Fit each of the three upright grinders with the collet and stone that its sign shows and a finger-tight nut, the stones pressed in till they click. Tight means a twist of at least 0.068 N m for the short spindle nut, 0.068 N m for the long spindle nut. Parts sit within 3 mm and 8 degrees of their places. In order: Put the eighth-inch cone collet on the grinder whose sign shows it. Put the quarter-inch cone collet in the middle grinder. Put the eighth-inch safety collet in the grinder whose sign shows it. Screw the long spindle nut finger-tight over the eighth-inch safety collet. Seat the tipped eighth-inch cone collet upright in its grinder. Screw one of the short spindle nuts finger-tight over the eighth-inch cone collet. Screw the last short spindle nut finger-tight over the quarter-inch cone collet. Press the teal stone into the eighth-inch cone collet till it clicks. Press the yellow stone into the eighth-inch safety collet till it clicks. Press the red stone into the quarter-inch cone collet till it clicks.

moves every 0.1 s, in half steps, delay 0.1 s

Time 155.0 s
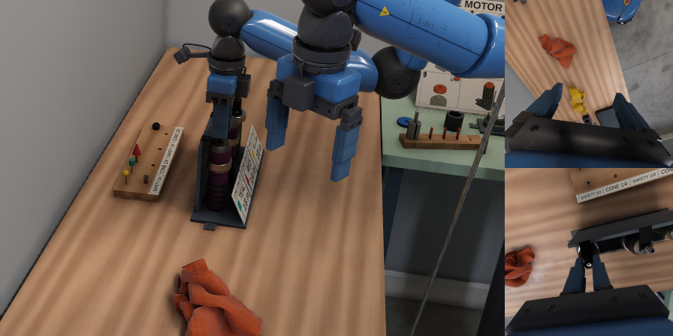C530 R493680591500600500515500599017e571642592 L521627474500600500575500434094e595590497

hold
hold
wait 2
R500500500500544500500
R500500500500588500500
R500500500500604500500
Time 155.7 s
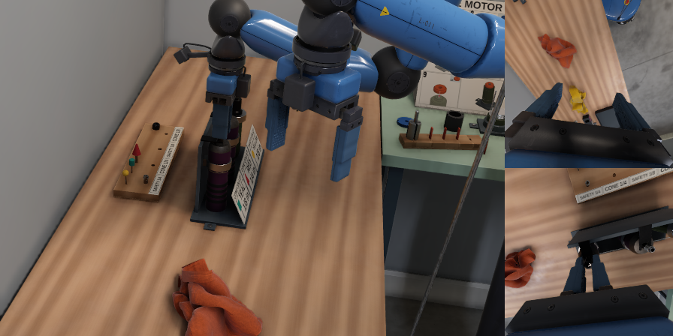C530 R493680591500600500537500593017e571642592 L521627474500600500575500434094e595590497

R502500501500608500500
R502500501500608500500
R502500501500610500500
R502500501500610500500
R502500501500610500500
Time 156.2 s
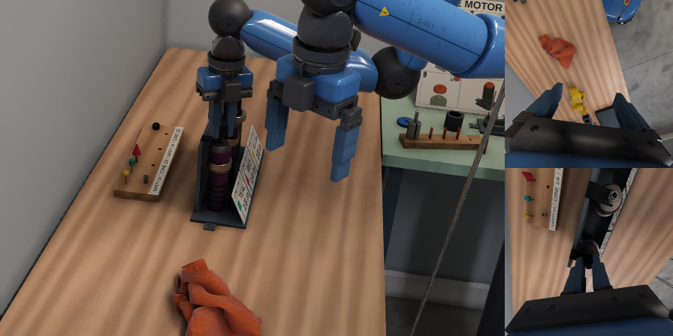C530 R493680590500600500599500516017e571642592 L521627474500600500575500434094e595590497

R502500501500608500500
R502500501500608500500
R502500501500610500500
R502500501500610500500
R502500501500608500500
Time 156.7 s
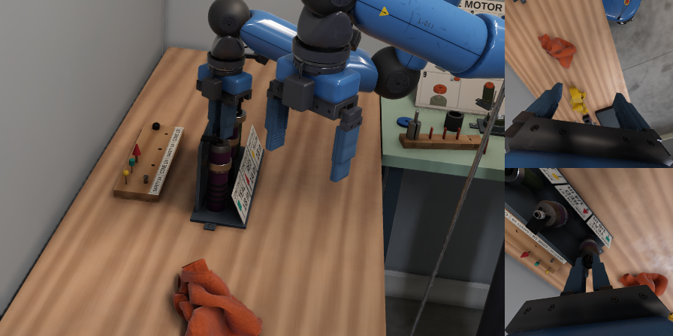C530 R493680590500600500563500422017e571642592 L521627474500600500575500434094e595590497

R502500501500608500500
R502500501500610500500
R502500501500610500500
R502500501500610500500
R502500501500610500500
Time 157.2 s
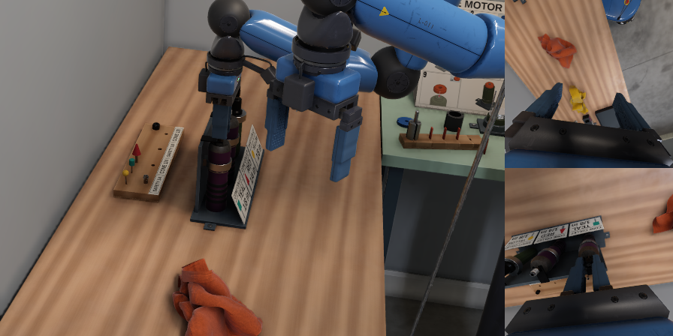C530 R493680591500600500465500406017e570642592 L521627474500600500575500434094e595590497

R502500501500608500500
R502500501500608500500
R502500499500610500500
R502500499500610500500
R502500499500608500500
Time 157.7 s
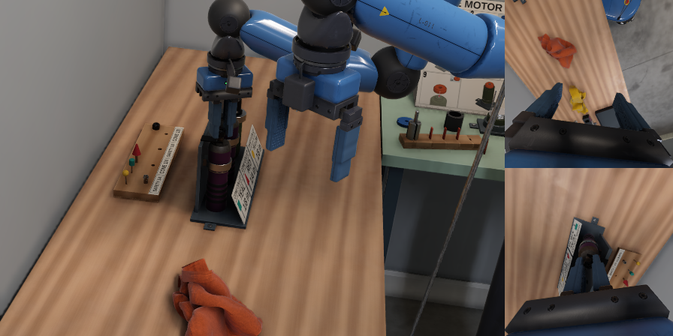C530 R493680591500600500401500484017e571642592 L521627474500600500575500434094e595590497

R502500501500608500500
R502500501500610500500
R502500501500610500500
R500500500500608500500
R500500500500604500510
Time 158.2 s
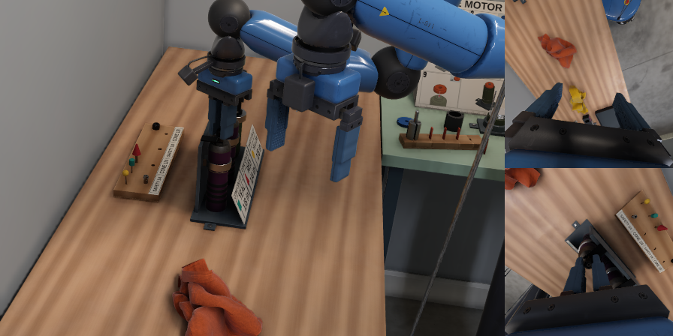C530 R493680591500600500429500570017e571642592 L521627474500600500575500434094e595590497

R500500500500576500506
R500500500500538500500
R500500500500478500500
R500500500500424500500
R500500500500400500500
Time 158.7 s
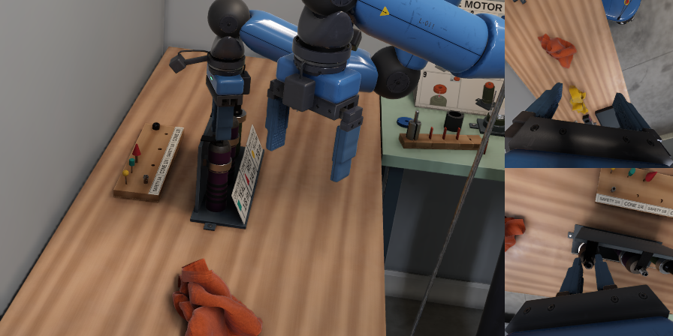C530 R493680591500600500460500592023e570642592 L521627474500600500575500434094e595590497

R502498501500392500500
R502498501500392500500
R500500500500392500500
R500500500500390500500
R500498500500390500500
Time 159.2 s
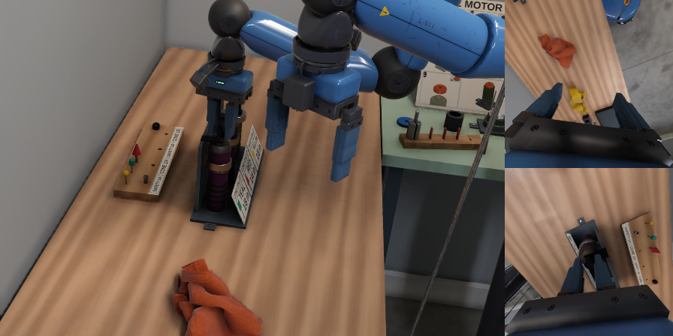C530 R493680591500600500401500513023e571642592 L521627474500600500575500434094e595590497

R500498500500392500500
R500500500500392500500
R500500500500390500500
R502500501501390498500
R502500501501392498500
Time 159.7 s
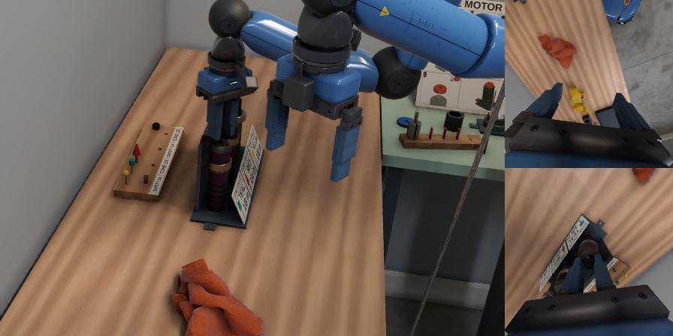C530 R493680591500600500439500421023e571642592 L521627474500600500575500434094e595590497

R500498500500392500500
R500498500500390500500
R500500500500390500500
R500500500500392500500
R500500500500392500500
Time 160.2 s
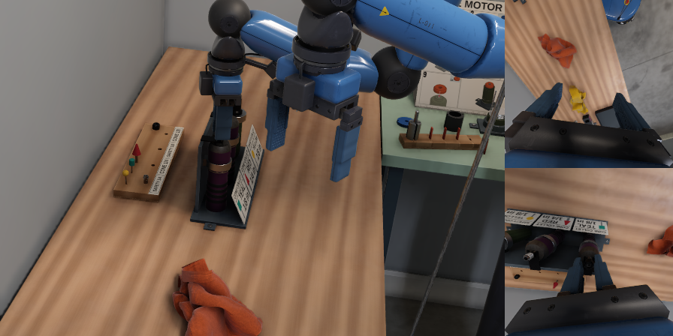C530 R493680591500600500538500407023e571642592 L521627474500600500575500434094e595590497

R502500501500390500500
R502498501500390500500
R500498500500392500500
R500500500500392500500
R500500500500392500500
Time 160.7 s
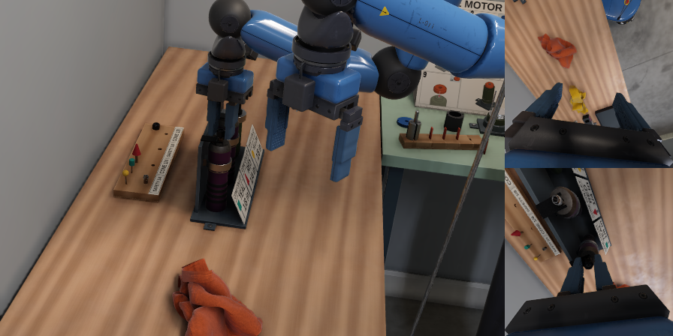C530 R493680591500600500599500486023e571642592 L521627474500600500575500434094e595590497

R500500500500390500500
R500498500502390501500
R502498501502396501486
R502500501500424500500
R500500500500456500500
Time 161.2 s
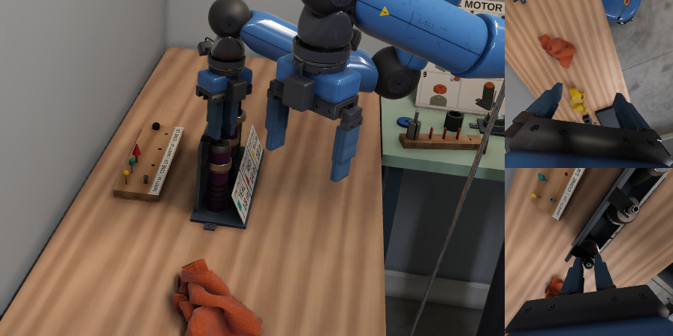C530 R494680591500600500566500575023e571642592 L521627474500600500575500434094e595590497

R500500500500480500500
hold
hold
hold
hold
R500500500500536500500
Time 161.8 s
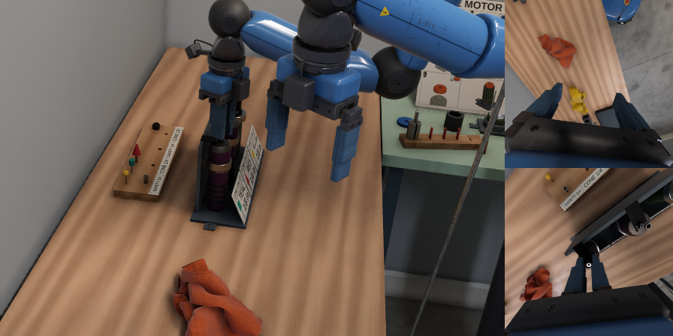C530 R493680590500600500555500584015e571642592 L521627474500600500575500434094e595590497

R500500500500574500500
R500500500500594500500
R500500500500604500500
R502500501500608500500
R502500501500608500500
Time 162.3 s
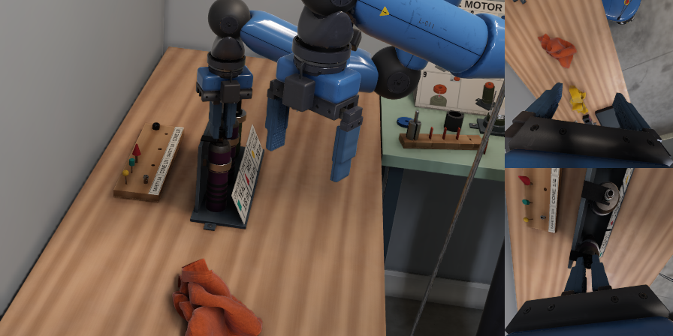C530 R493680590500600500599500511015e571642592 L521627474500600500575500434094e595590497

R502500501500610500500
R502500501500610500500
R502500501500608500500
R502500501500608500500
R502500501500610500500
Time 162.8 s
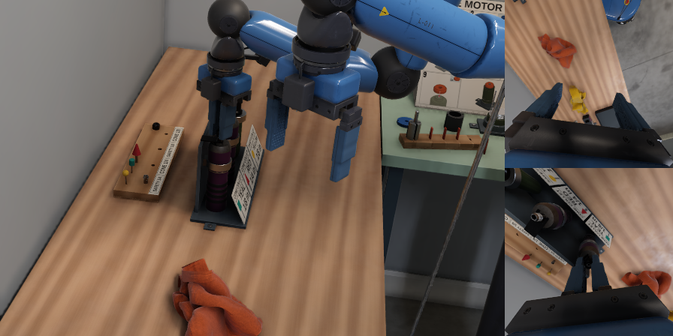C530 R493680590500600500560500420016e571642592 L521627474500600500575500434094e595590497

R502500501500612500492
R502500501500612500500
R500500500499610502500
R500500500499610502500
R500500500500608500500
